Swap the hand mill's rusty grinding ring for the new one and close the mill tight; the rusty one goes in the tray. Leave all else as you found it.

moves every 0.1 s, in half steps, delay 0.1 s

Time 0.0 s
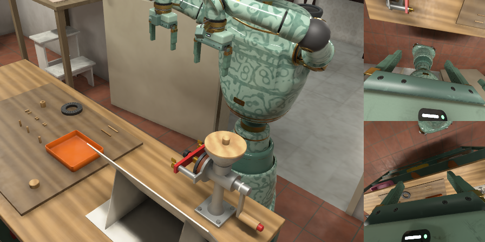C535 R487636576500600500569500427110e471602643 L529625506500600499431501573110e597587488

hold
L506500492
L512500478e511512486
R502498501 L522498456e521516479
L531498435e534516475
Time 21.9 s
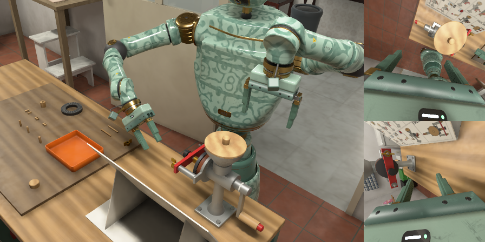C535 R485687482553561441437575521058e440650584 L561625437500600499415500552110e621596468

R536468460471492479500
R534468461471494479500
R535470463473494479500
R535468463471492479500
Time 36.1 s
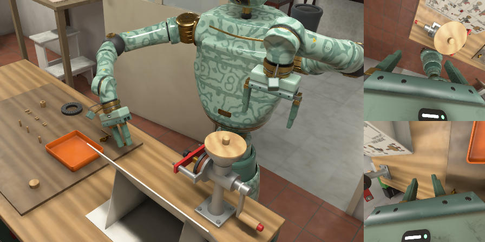C535 R460697492537581456428556542036e437644587 L561625437500600499415500552110e621596468

R551476447469492480500
R551474447470492477500
R551474447470494477500
R552474449471494479500
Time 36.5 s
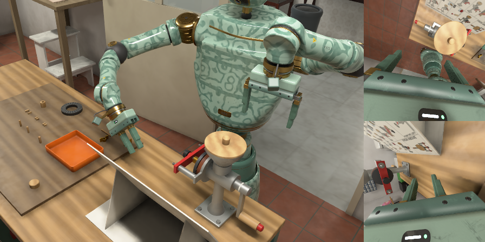C535 R470692481551565444435572525036e440652583 L561625437500600499415500552110e621596468

R552474449471492479500
R550474450469492478500
R550474450470494477500
R550474450471494479500
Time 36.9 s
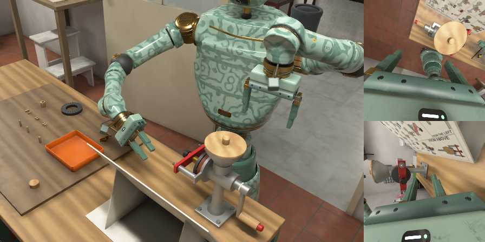C535 R483686468565539434449586501036e447661576 L561625437500600499415500552110e621596468

R549472452471492479500
R549472452471492479500
R549476454473494481500
R548482457479496485500
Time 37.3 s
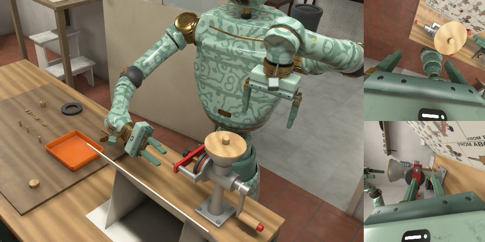C535 R494680456573513433464591478036e458670565 L561625437500600499415501552110e621596468

R543488462487498491500
R535494469
R522498481
R508500493
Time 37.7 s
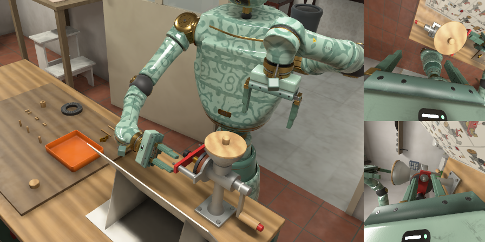C535 R502677448575500434472590468036e468672556 L561625437500600499415500552110e621596468

hold
R501498502
hold
hold
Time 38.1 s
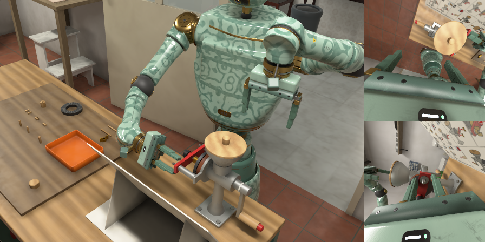C535 R504677447575500434472590468036e469672555 L561625437500600499415500552110e621596468

hold
R500500500500500500464
hold
R501498502
hold
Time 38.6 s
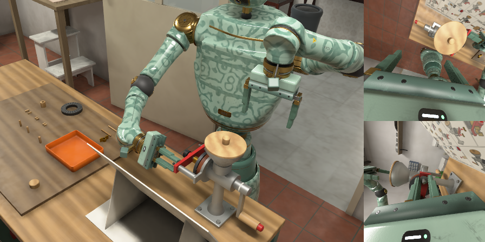C535 R504677447575500434472590468019e469672555 L561625437500600499415500552110e621596468

R499500502
R486498515
R471500527501500502500
R465508537508502506500
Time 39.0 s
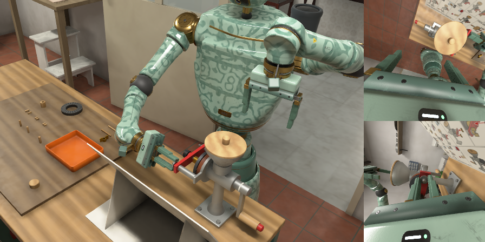C535 R503677448575500433471591468019e468673556 L561625437500600500415500552110e621596468

R467518543518504511500
R473524543524506518500
R480528539527506521500
R482530537529508521500
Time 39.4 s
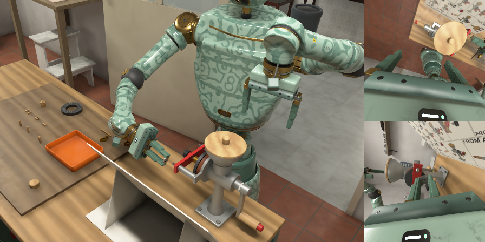C535 R495682458571518432461590483019e458671566 L561625437500600500415500552110e621596468

R480528537530508523500
R480528539531506522500
R480528539531506522500
R480528539531508522500
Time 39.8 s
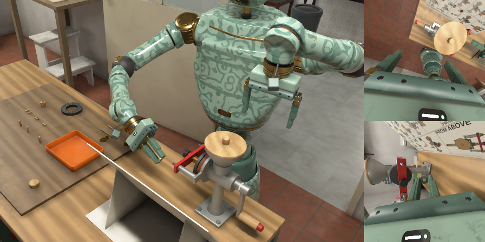C535 R491689466562545435446584506019e448661572 L561625437500600500415500552110e621596468

R481530541531508520500
R481528541529508521500
R481526541530508523500
R479528542531508522500
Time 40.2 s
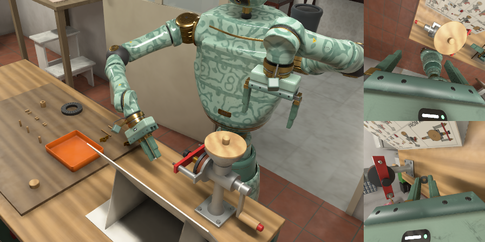C535 R487695474550565443436572525019e443651575 L561625437500600500415500552110e621596468

R479528542531508522500
R479526542531506522500
R479524542531506522500
R481524543530508523500
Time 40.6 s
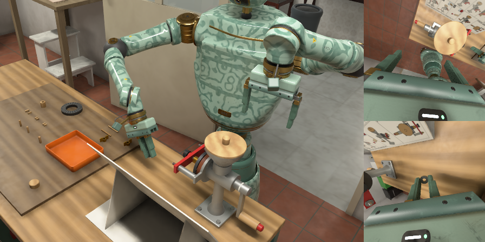C535 R481702484533586460426549546019e441643574 L561625437500600499415500552110e621596468

R481524543529508521500
R479524544531508520500
R478522544531508522500
R479522544530508523500
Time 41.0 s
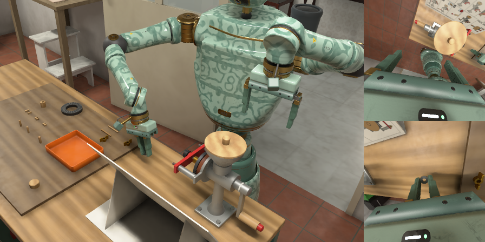C535 R477707493518596477424528559019e442637570 L561625437500600499415500552110e621596468

R481524543529506521500
R485532534523504516500
R490538522516504512500
R497532511
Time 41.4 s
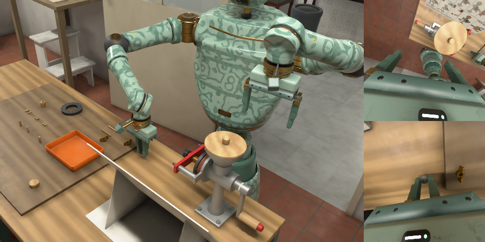C535 R473714502502600499425502566019e444635565 L561625437500600499415500552110e621596468

R499520504
R501508502
hold
hold
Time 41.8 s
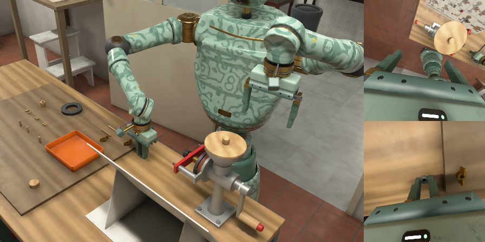C535 R472717503500600500425500567019e445636564 L561625437500600499415500552110e621596468

R500504500500500500517
hold
hold
hold
R506502498
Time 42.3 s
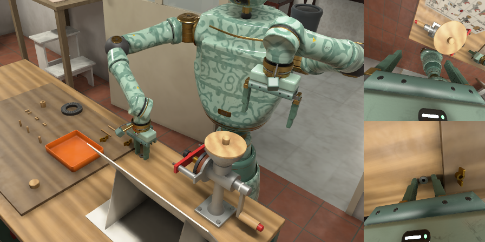C535 R472717503500600500426500567036e445636564 L561625437500600499415501552110e621596468

R510486497497500497500
R515470494493500492500
R525466484485500484500
R536470479478500475500
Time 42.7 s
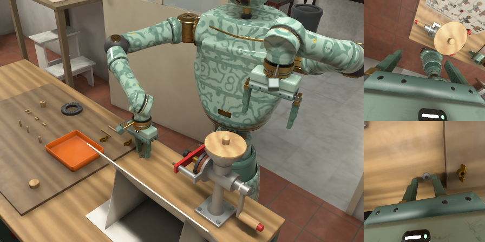C535 R474713501504600496426506567036e444635565 L561625437500600500415500552110e621596468

R541472477475500472500
R541472476475500472500
R541474476475500472500
R541472477475500472500
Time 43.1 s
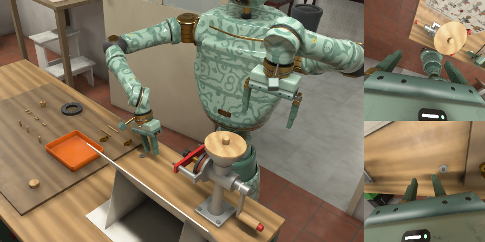C535 R483707496525594478430533563036e441639571 L561625437500600500415500552110e621596468

R541472477475500472500
R539472476475500472500
R539470478475500472500
R539470478475500472500
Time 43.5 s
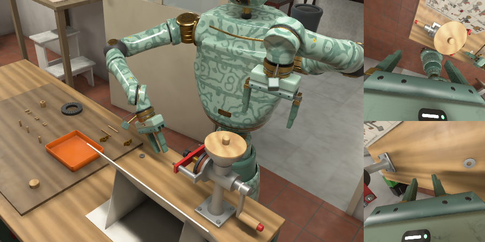C535 R491702491541583463438555556036e440645577 L561625437500600500415500552110e621596468

R539470478475500472500
R539468478475500472500
R539468478475500472500
R539468478475500472500e511536509
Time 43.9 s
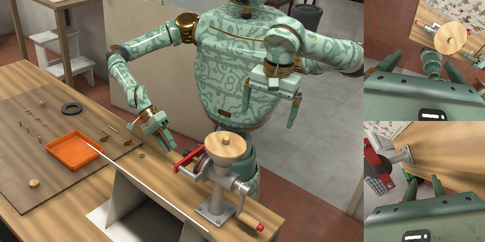C535 R501694485559562448454579541036e442652580 L561625437500600500415500552110e621596468

R537468479475500472500e514538506
R538466481473500472500
R538466481473500472500
R536468481475500472500
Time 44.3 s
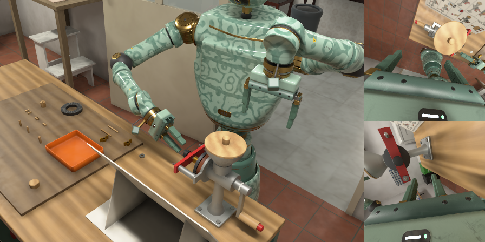C535 R509687481569537438472593524036e445661582 L561625437500600500415500552110e621596468

R538468481475500472500
R538466481475500472500
R539470476478500475500
R540476474484500480500
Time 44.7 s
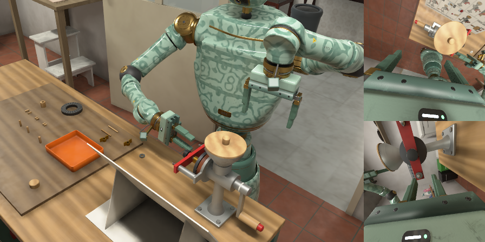C535 R517680476575510434492600506036e454675581 L561625437500600499415500552110e621596468

R538486472490500488500
R531496476
R517500487
hold
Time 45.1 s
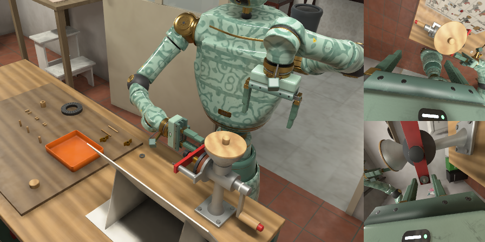C535 R525677470575500434500600500036e462681575 L561625437500600499415500552110e621596468

hold
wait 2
R501498502500500500464
hold
hold
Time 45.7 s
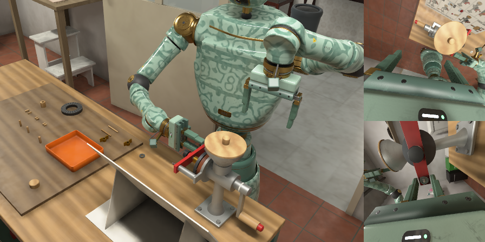C535 R525677470575500434500600500021e463681575 L561625437500600500415500552110e621596468

hold
R493500506
R478500519
R469504530504500505500
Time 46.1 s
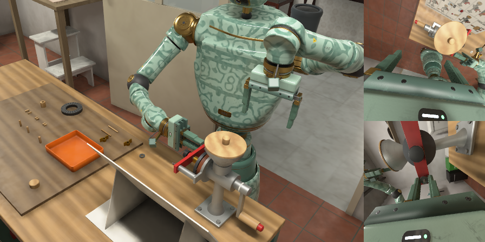C535 R524677470575500434500600500021e462681575 L561625437500600500415500552110e621596468

R464514533510500512500
R469522530516500518500
R478524523522500525500
R483528520525500528500
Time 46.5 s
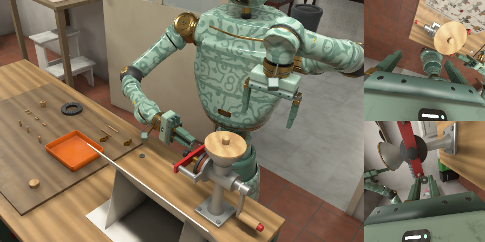C535 R517681478574514434489599509021e454676582 L561625437500600500415500552110e621596468

R483530520525500528500
R483530520525498528500
R483530520525498528500
R482530518525500528500
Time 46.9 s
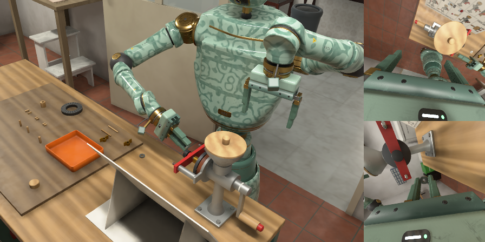C535 R513688482568542440469591527021e445661580 L561625437500600499415500552110e621596468

R480528518525500528500
R479528521525500528500
R479528521525500528500
R481526520524500526500
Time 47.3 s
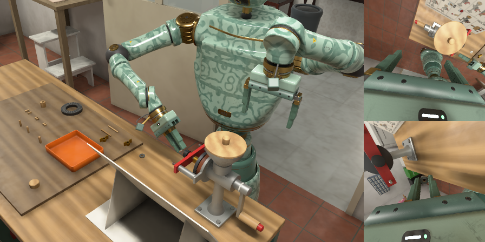C535 R508695486556565450451576543021e442650576 L561625437500600499415500552110e621596468

R481526520525500528500
R481526522525500528500
R480526523525500528500
R479526521525500528500
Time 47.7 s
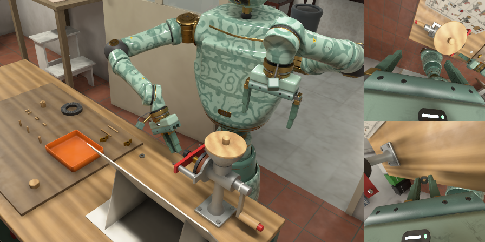C535 R504701491541584464437554556021e442643571 L561625437500600499415500552110e621596468

R479524521525500528500
R480524523525500528500
R480524523525500528500
R480522523524498526500
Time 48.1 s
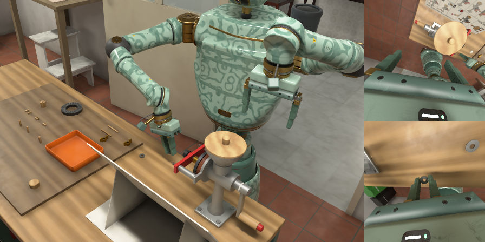C535 R499706495524595479429532563021e445637563 L561625437500600499415501552110e621596468

R478522523525498528500
R481526520520500525500
R487536514513500517500
R494536508509500508500
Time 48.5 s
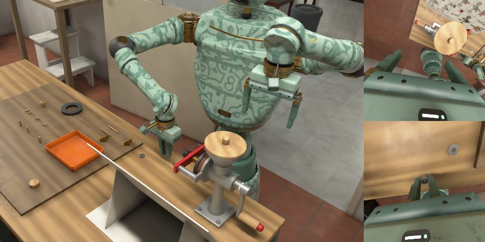C535 R494713500503600498425504566021e450633555 L561625437500600499415500552110e621596468

R499526502503500503500
R501512502
R501504502
hold
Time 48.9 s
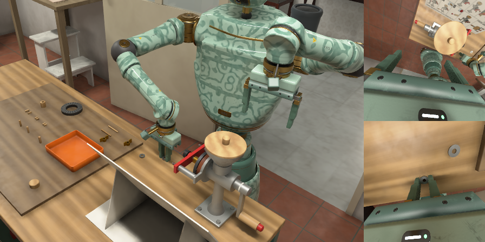C535 R494717500500600500425500566021e452635552 L561625437500600499415500552110e621596468

hold
R501504502500500500527
hold
hold
hold
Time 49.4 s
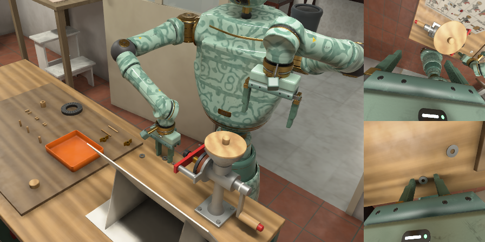C535 R493717501500600500425499566047e452635553 L561625437500600499415501552110e621596468

R505494496499500498500
R507478494496500495500
R507468488490500488500
R511470480482500480500
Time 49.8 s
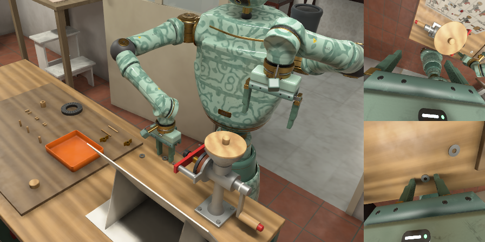C535 R494715500502600499425502566048e452634553 L561625437500600500415500552110e621596468

R515472473478500475500
R514474469478500473500
R514474469476500474500
R514474471475500472500
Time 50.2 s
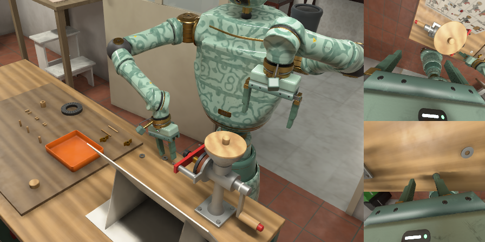C535 R497708493521596482428528564048e447636560 L561625437500600500415500552110e621596468

R515472473475500472500
R512472471476500474500
R512472471478500473500
R514472471478500473500
